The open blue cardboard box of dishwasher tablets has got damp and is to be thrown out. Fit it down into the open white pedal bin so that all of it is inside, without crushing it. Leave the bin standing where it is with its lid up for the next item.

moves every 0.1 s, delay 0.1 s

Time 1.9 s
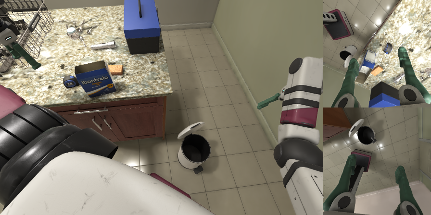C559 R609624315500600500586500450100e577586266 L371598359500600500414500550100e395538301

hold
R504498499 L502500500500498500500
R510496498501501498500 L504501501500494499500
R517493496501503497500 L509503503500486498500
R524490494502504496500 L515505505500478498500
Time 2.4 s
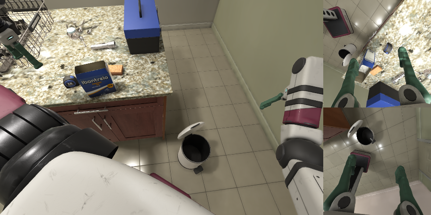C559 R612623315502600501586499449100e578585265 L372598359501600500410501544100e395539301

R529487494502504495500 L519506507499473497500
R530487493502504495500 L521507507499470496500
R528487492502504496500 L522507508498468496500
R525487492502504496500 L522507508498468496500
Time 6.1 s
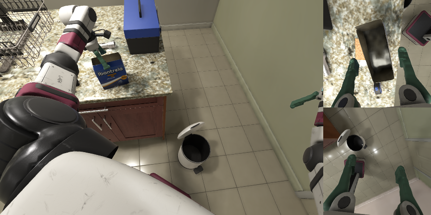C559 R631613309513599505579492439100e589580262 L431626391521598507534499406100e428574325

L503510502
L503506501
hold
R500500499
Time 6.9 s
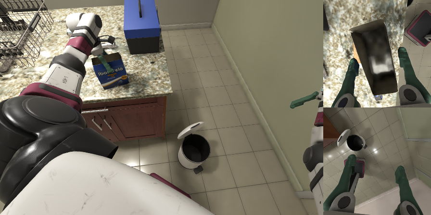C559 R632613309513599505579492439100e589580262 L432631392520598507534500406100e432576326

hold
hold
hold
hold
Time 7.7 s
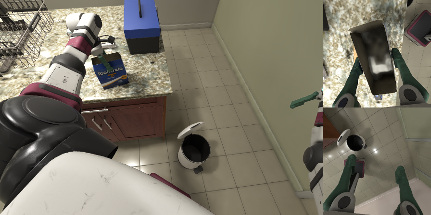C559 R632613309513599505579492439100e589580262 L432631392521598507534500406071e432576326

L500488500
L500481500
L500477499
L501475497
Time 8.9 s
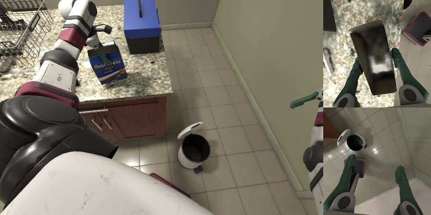C559 R632613309513599504579492439100e589580261 L432620392521598507534500406071e428572326

L500497498
L501496497
hold
hold
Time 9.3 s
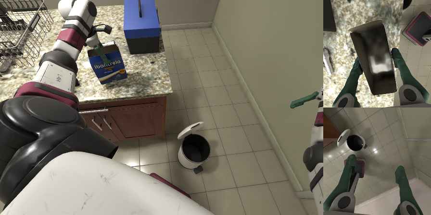C559 R632613309513599504579492439100e589580261 L433620391520598507534500406071e427572325

hold
L505497499500502500500
L511497499500504500500
L521497500500506500500
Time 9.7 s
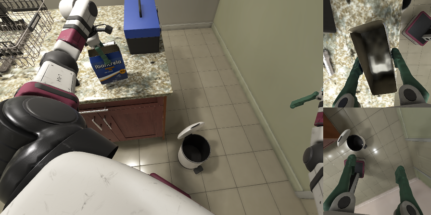C559 R632613309513599504579492439100e589580261 L434619391521598507532500405071e428573325

L530497500500509499500
L541496499500512499500
L548495499501514500500
L552495498501514499500
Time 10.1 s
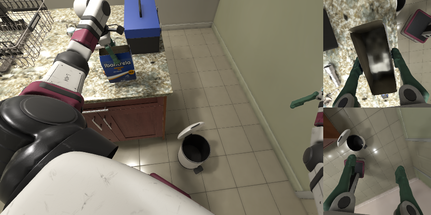C559 R632613309513599504579492439100e589580261 L449619391522598503518499402071e435575327

L553494496501514499500
L553494495501514499500
L552494493500514499500
L551493491500513499500
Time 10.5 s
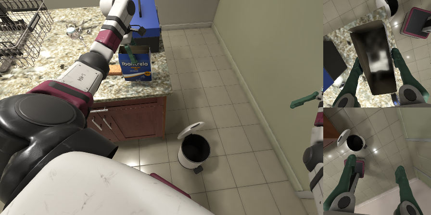C559 R632613309513599504579492439100e589580261 L471618390522597500496500400071e448577330

L552492490501513498500
L551492488501513498500
L551492486500512499500
L550492484500512499500
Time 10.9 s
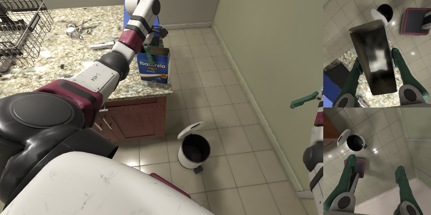C559 R631613309513599504579492439100e589580261 L494616385523597495476501403071e464577330

L550491483501512499500
L549490481501512499500
L548489480500512499500
L546489478500512499500
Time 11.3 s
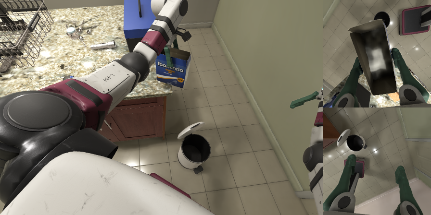C559 R631613309513599504579492439100e589580261 L516613378522597492459502409071e479576327

L546489476501512499500
L545488474501512499500
L543487472501512499500
L542487470500512500500
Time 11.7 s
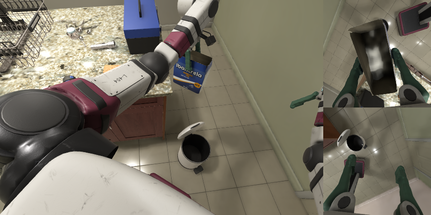C559 R631613309513599504579492439100e589580261 L536609368521597489442503418071e493572322

L540487468500512500500
L539485467501512499500
L537485465501512499500
L536484463500512499500
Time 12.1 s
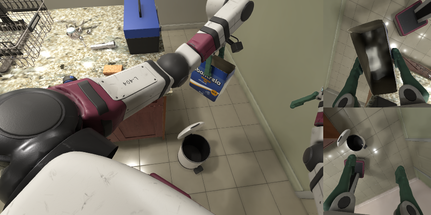C559 R631613309513599504579492439100e589580261 L554604354518597486428504430071e505567315

L534484462500511500500
L530485463501511500500
L527485465501510499500
L521487469500509499500
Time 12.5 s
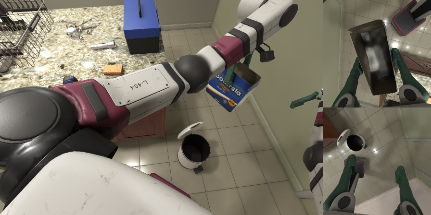C559 R631613309513599504579492439100e589580261 L568599338515598484417504444071e515561307

L516489475500507499500
L510492484500505499500
L505494490
L501496495500501500500
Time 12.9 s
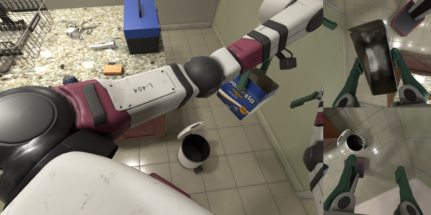C559 R631613309513599505579492439100e589580262 L575595328514597483412505452071e519558302

hold
hold
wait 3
L499498500
hold
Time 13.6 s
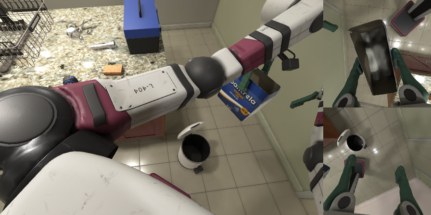C559 R631613309513599505579492439100e589580261 L575595328514597483412504453071e520557301

hold
hold
R499500499 L498498499
R499502499 L498500499
R499505499e500507500 L499504499e501504500
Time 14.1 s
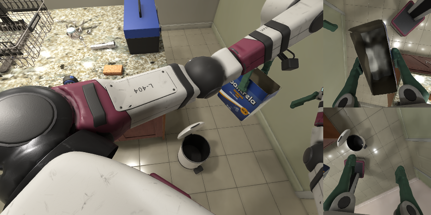C559 R631613309513599505579492439100e589580261 L575595328514597483412504453071e520557301

R499509499e500512500 L500508499e501508500
R499512500e500514500 L499510499e501512500
R500514500e500516500 L499512500e500514500
R499518499e500519500 L499516500e500517500
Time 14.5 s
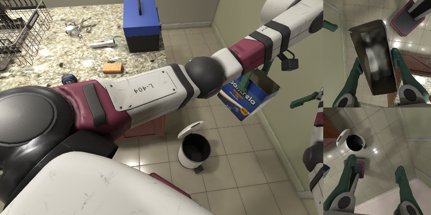C559 R631613309513599505579492439100e589580261 L575595328514597483412504453071e520557301

R499521499e500521499 L499519499e500519500
R499523499e499522499 L499522499e500521499
R499523499e499522499 L499522499e500521499
R500520499e500520500 L499518499e500519500
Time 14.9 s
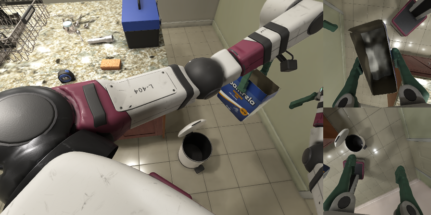C559 R631615309513599505579492439100e588581261 L575596328514597483412504453071e520558301

R500519499e500520500 L499517499e500518500
R499519499e500520500 L499517499e500518500
R499517499e500520500 L499516499e501517500
R499517500e500520500 L499515499e501517500
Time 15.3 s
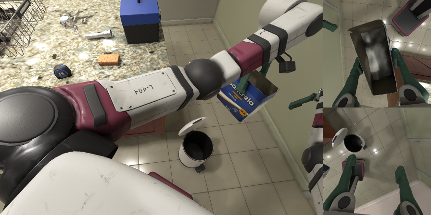C559 R631615309513599504579492439100e588581261 L575597328514597483412504452071e520559301

R499519500e500520500 L499517500e500518500
R499519499e500520500 L499517500e500518500
R500518499e500520500 L499516499e500518500
R500519499e500521500 L499517499e500519500
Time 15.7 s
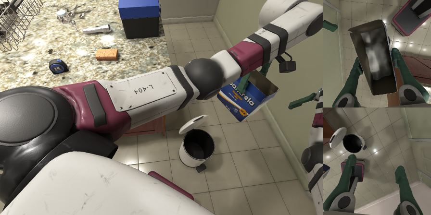C559 R631615309513599505579492439100e588581261 L575597328514597483412504453071e520558301

R499520499e500522500 L499519499e500520500
R499520499e500522500 L499519499e500519500
R499521499e500521500 L499519499e500519500
R499518499e500520500 L499516500e500518500
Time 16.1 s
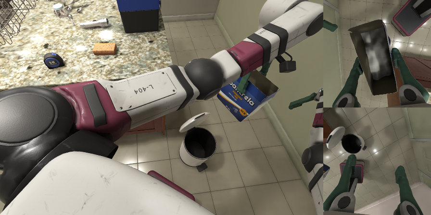C559 R631615309513599505579492439100e588581261 L575597328514597483412504452071e520558301

R499519499e500520500 L499517500e500518500
R500517500e500519500 L499515499e501517500
R500518500e500520500 L499516499e501518500
R499519499e500522500 L500518499e501519500
